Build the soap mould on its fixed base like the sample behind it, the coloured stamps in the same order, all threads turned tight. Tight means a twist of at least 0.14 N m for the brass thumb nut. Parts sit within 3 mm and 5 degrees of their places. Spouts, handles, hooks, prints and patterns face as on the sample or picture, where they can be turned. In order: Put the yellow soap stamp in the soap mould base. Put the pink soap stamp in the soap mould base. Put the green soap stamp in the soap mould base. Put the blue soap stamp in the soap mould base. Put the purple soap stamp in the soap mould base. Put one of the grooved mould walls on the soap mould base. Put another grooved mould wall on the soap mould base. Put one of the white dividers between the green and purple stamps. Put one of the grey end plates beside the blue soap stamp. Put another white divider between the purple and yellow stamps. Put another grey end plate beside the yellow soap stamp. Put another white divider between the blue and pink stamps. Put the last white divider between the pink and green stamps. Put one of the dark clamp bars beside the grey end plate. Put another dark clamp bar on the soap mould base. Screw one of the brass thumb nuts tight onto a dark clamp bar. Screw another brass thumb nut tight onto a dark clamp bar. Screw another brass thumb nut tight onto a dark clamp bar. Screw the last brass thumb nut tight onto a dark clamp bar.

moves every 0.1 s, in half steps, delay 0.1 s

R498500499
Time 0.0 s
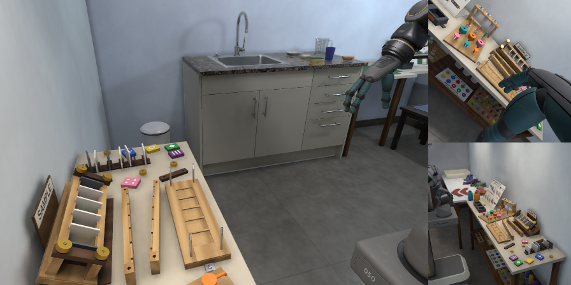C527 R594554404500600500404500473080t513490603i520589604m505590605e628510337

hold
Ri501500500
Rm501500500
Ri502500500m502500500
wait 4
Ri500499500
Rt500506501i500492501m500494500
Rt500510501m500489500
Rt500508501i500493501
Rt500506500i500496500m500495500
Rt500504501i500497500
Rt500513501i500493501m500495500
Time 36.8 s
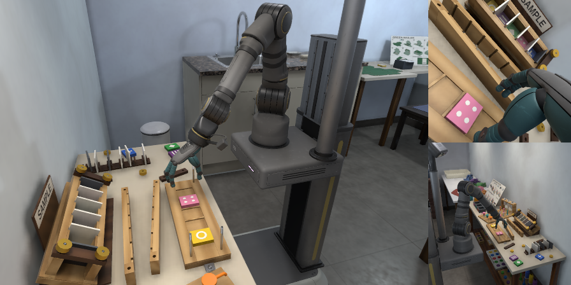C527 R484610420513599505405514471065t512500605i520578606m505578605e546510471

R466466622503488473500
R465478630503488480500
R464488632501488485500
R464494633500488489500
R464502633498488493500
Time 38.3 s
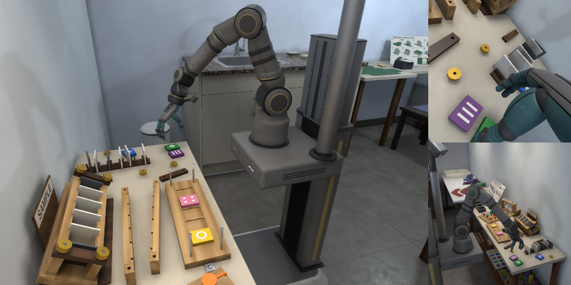C527 R464616498515599503415515449065t512500605i520578606m505578605e527515486

R491564543494498528500
R497540520
hold
R499506502
hold
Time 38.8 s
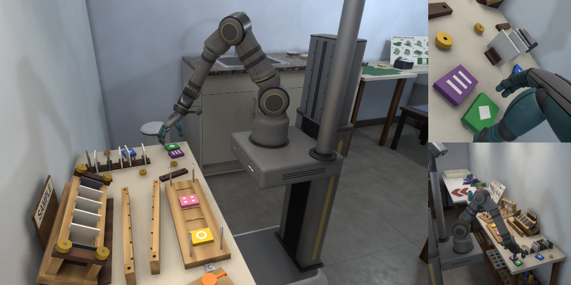C527 R462626506501600500415500448065t512500605i520578606m505578605e521519491

hold
R498500499
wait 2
R499500497
R499500497
hold
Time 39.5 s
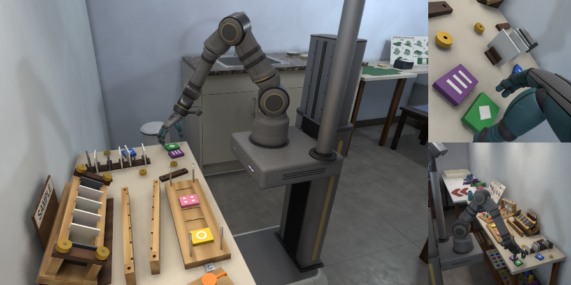C527 R462627505500600500415500448065t512500605i520578606m505578605e520519491

hold
R498514499499498502500t500501500m500498500
R500528500t500504500i500496500m500495500
R500534500m500495500
R500530500t500504500m500495500
R498520499t500504500i500496500m500495500
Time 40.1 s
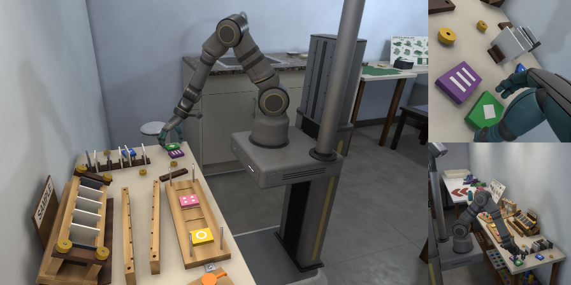C527 R462631505500600500415500447058t513503605i520575606m505574605e517521492

R500510500t500504500i500496500m500495500
Rt500504500i500496500m500495500
Rt500504500i500496500m500495500
Rt500499500i500496500m500501500
Ri500496500m500501500
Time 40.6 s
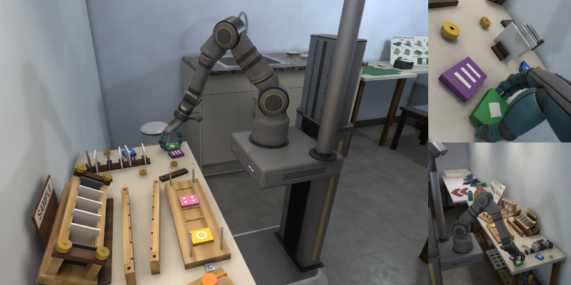C527 R462633505500600500415500447050t513507605i520570606m505569605e516522492

Ri500501500m500499500
Rt500508500i500499500m500496500
Rt501515499i499496499m500493499
Rt501518498i499492499m500491498
hold
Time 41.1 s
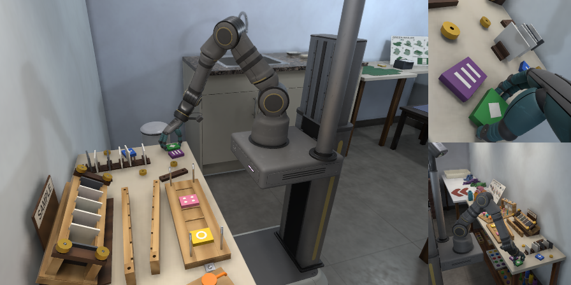C527 R462633505500600500415500447048t513508605i520569605m505568605e517522492

Rt500517498i500491499m500489498
hold
hold
Rt502517498
Rm499491498
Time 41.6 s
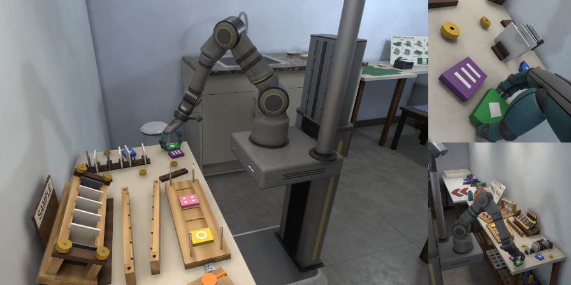C527 R462633505500600500415500447047t513508605i520568605m506568605e517522492

hold
hold
hold
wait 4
Re493502485
Re483508464
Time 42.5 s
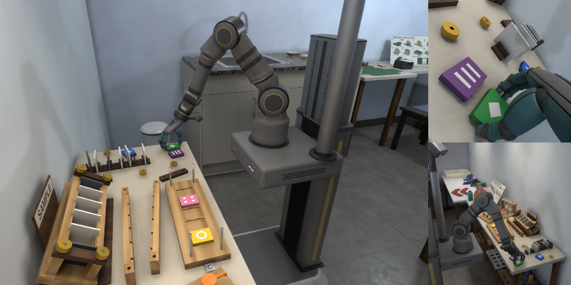C527 R462633505500600500415500447047t514508605i520568605m505568605e516522492

R500500500e472514446
Re468522434
Re466530427
Re465538420
Re464548415
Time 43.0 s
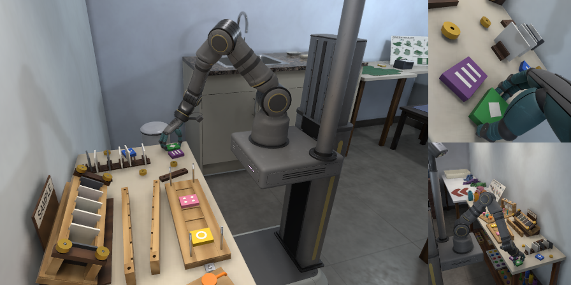C527 R462633505500600500415500447047t514508605i520568605m505568605e510527479

Re465558413
Re465570412
Re467580414
Re473578425
hold
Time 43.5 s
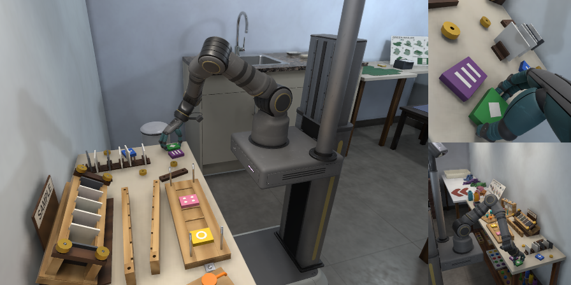C527 R462633505500600500415500447047t514508605i520568605m505568605e503541461

hold
hold
hold
hold
Re504488508
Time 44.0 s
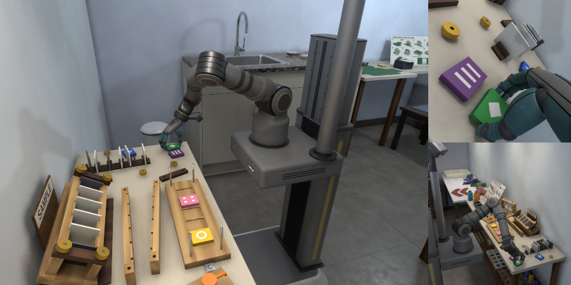C527 R462633505500600500415500447047t514508605i520568605m505568605e502544459

Re508470524
Re514452539
Re518446546
R500488500e522448540
R499468497e531452521
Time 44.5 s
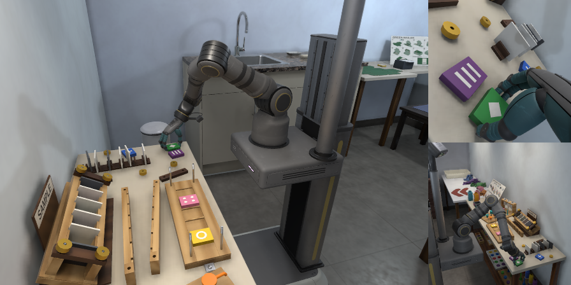C527 R462632505500600500415500447047t514508605i520568605m505568605e505536466

R505442480500502500500e549446494
R510418455
R518410424500504500500
R525416399500506500500e633420460
R533432382500508500500e644430466
